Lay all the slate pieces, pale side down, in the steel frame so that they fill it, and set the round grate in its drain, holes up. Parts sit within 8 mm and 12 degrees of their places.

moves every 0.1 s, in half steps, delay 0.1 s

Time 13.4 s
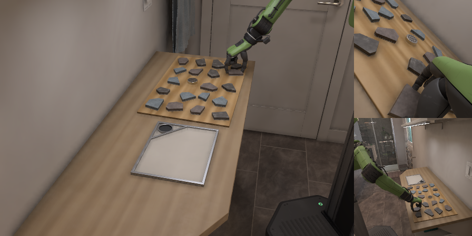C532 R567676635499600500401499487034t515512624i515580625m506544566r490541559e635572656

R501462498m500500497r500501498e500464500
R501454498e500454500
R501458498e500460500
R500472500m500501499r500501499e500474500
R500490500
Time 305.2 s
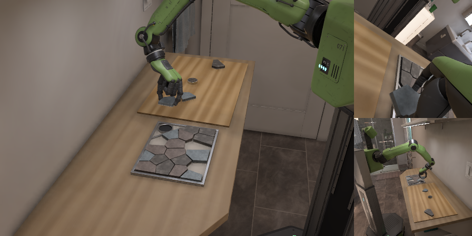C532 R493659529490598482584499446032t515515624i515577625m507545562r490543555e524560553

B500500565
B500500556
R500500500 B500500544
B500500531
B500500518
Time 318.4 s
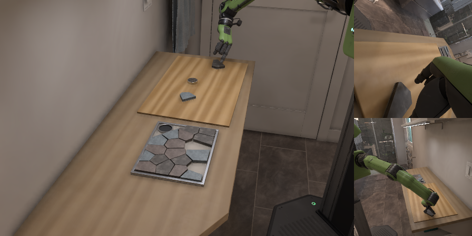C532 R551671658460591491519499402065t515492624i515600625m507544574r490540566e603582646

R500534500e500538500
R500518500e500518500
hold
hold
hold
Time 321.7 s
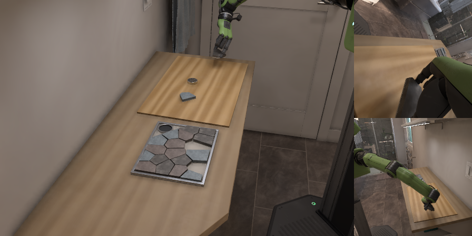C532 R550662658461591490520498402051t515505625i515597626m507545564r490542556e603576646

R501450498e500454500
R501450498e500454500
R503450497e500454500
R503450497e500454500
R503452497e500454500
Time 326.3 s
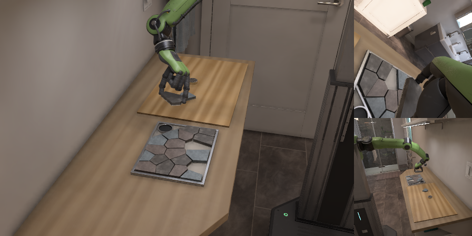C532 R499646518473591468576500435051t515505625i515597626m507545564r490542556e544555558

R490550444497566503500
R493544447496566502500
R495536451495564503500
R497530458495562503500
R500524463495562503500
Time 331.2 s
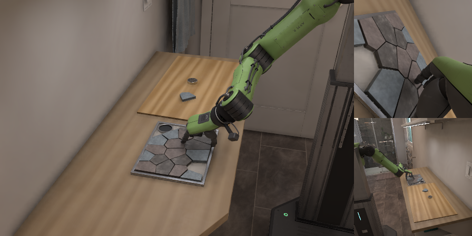C532 R521675496506591540401499516054t515503625i515598626m507545564r490542556e569623542

Ri500503499m500499507r500499505
Rt500494500m500499507r500499505
Rm500500506r500499506
Rt500499500
Ri500504499m500500503
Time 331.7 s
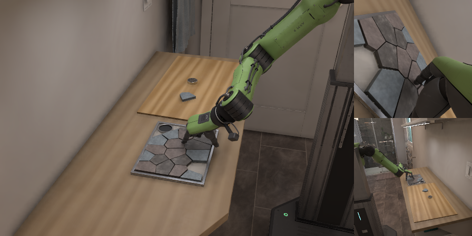C532 R521675496506591540401499516063t515493625i515597626m507544572r490540564e569623542

hold
Rr500500501
R500496500
R500484500e500484503
R500468500e500468503
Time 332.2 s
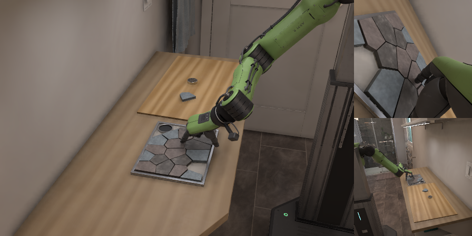C532 R521674496505591540401499516065t515492624i515601625m507543574r490540566e569623542

R502452501e499456502
R502444501e499452502
R500448500e499452502
R500448500e499452502
R500452500e499454502
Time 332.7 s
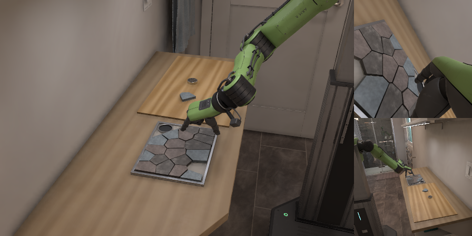C532 R521662496505591540401498516065t515492624i515601625m507543574r490540566e568613542

R499452502e499454502
R500454503e500454500
R502456501e502454501
R500466500e504458501
R500482500e503476500
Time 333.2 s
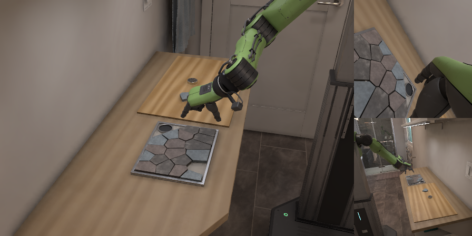C532 R521650496505591540401499516065t515492624i515601625m507543574r490540566e568600542

hold
hold
hold
hold
B500500498
B500500490
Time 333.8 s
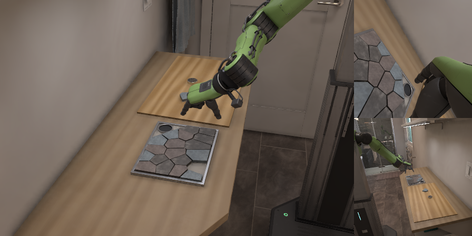C532 R521649496506591540401499516065t515492624i515601625m507543574r490540566e569597542

R500500500 B500500475
B500500458
R499500504 B500500444
B500500433
R500500503 B500500427
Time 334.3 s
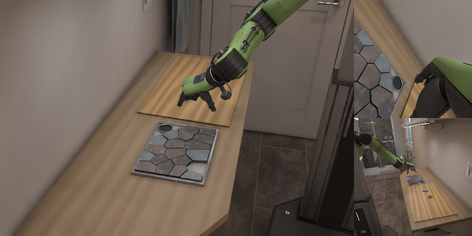C532 R517649512510591540404499526065t515492624i515601625m507543574r490540566e570597553

B500500426
B500500427
B500500433
B500500442
B500500455
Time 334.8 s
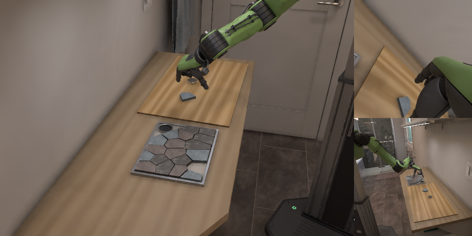C532 R516649552519591536414499550065t515492624i515601625m507543574r490540566e577597578

B500500470
R501498496 B500500487
hold
hold
hold
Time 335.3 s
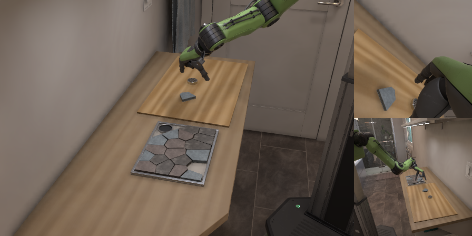C532 R519649567523591534419499558065t515492624i515601625m507543574r490540566e582597587

hold
hold
R499508504497508510500t500507500i500494500
R497518510490516521500t500511500i500489500
R494528519486524532500t500511500i500489500
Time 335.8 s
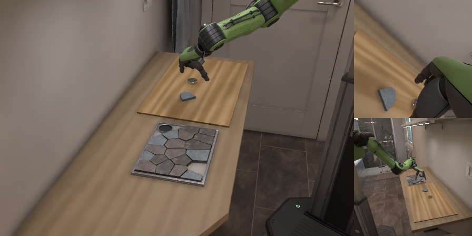C532 R518649566521592532420498560063t515494625i515600626m507543574r490540566e582597587

R493530523480528538500t500510500i500490500
R494532526476532540500t500502500i500497500
R495532525475532542500t500508500i500492500m500500498r500500498
R496530526473532540500t500499500i500500499m499500500r500501500
R497528529473532538500t500507500i500494500m500500499r500500499
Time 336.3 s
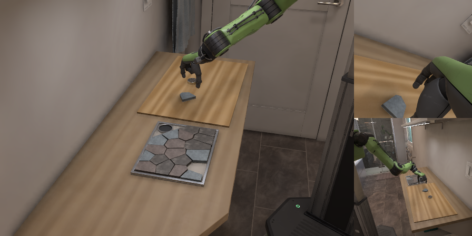C532 R516657571496599513440487579044t515506625i515586626m507543574r490540566e587596594

R498526530472532536500t500500499i500501500m500500501r500500501
R498524530470530535500
R499518526473526529500t500498500
R499514520479522522500t500499500
R498506512487512512500
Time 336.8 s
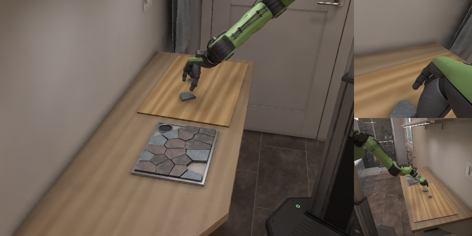C532 R514664578466594493467495594040t515509624i515584625m506543574r490540566e591593602

R499502504
R500500500500500500500
hold
R501500498
R501510498e500510500
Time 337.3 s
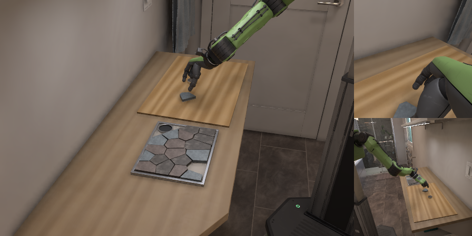C532 R513665579461591490472498596040t515509624i515584625m506543574r490540566e592593603

R501526498e500526500
R500542500e500540500
R500548500e501546498
R501544498e500546500
R501532498e499536502
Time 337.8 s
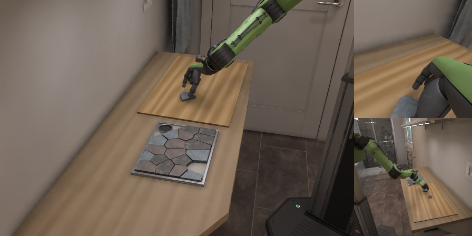C532 R513672580461591490472498596040t515509624i515584625m506543574r490540566e592600603

hold
R500502500
hold
hold
hold
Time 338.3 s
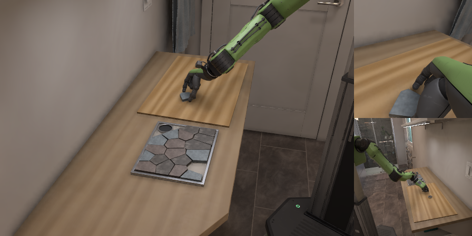C532 R513676579461591490472498596040t515509624i515584625m506543574r490540566e592604603

Rt500505500i500495500
hold
Rt500505500i500495500
Rt500504500i500495500
Rt500503500i500495500
Rt500503500i500495500
Rt500499500i500499500
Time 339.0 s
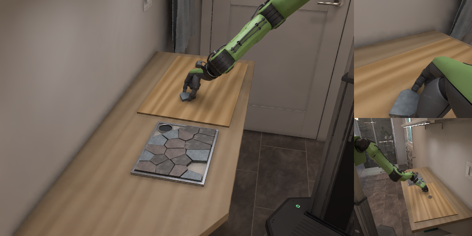C532 R513676579461591490472498596030t515515624i515577626m506543574r490540566e592604603

Rt501506500i501493499m500500499r500500499
Rt501513499i501487498m500500497r500500497
Rt501518497i501483496
Rm500500497r500500497
Rt501519496i502482496m500500497r500500497
R500500500m500500497
Rt501519497m500500497r500500497
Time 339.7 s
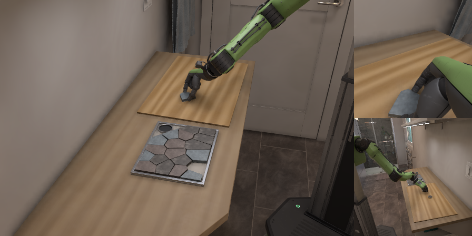C532 R513676579461591490472498596028t515516624i514574625m506544570r490540561e592604603

Rm500500497r500501497
R500496500
R500482500m500500497r500501497e500484500
R500464500e500466500
R500456500e500456500
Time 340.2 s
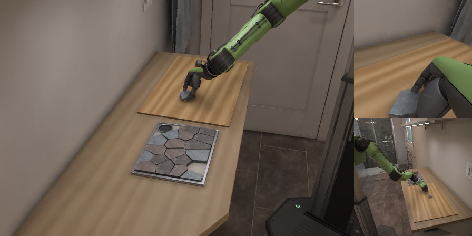C532 R513674579461591490472498596028t515516624i515574625m506544565r490542557e592603603

R501460498t500519497m500501498r500501499e500460500
R501474498e500474500
R500490500
hold
hold
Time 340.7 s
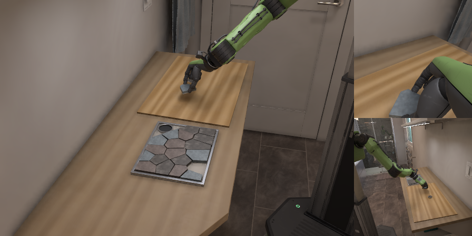C532 R513667579461591490472498596028t514516624i515574625m506545563r490543556e592595603

hold
hold
B500500507
B500500518
B500500533
R500498497 B500500546
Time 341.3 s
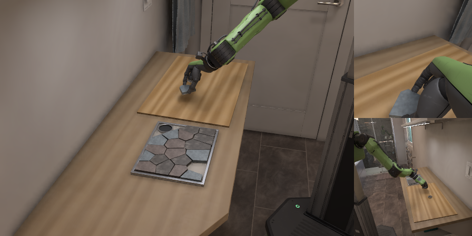C532 R512667575461591489469498595028t514516624i515574625m506545563r490543556e589595599

R500498494 B500500557
B500500566
Rt502519497r500501500 B500500573
B500500578
R501500498 B500500580
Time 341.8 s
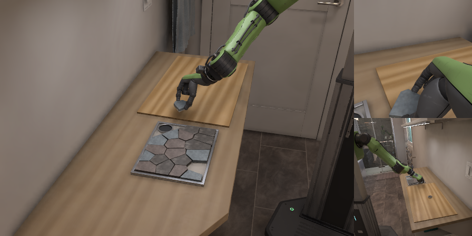C532 R508667542464591482451498587028t514516624i515574625m506545563r490543556e579596583

B500500579
B500500576
B500500570
B500500563
B500500553
